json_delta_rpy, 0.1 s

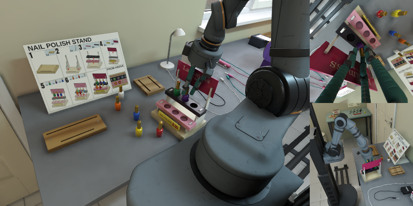R 391 -215 157, 19 4 -98, -14 99 1, 26. Base. Camera -16 258 582, 61 -47 -64, -56 -82 8

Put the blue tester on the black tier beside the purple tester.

{"arm": {"position": {"x": -0.2, "y": 0.1, "z": 0.5}, "grip": 0.22}}
